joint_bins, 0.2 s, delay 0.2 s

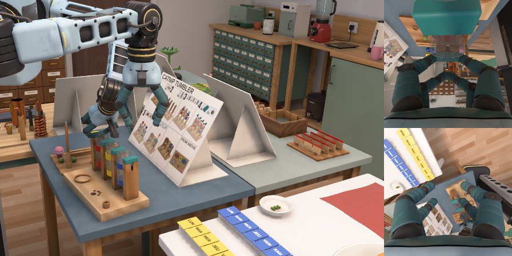R joints 102 80 -94 118 96 -96 -140, 403 -339 331, 0 1 -100, -100 4 0, 45, tips 18 -31 131, 19 30 131, -19 31 131, -19 -30 131. L joints 84 -9 -117 83 -72 102 -62, 273 30 165, -31 62 -72, -89 -45 0, 33, tips 19 24 129, 19 -25 131, -19 -6 125, -19 4 125. Torso joints 796. Base. Camera 361 -1252 661, 16 92 -36, 99 -16 4

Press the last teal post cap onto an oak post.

128 128 128 128 128 128 128 104 128 128 128 128 128 128 128 128 128 128 128 128 128 128 128 128 128 128 128 41 128 128 128 128 128 128 128 128 128 128 128 128 128 128 128 128
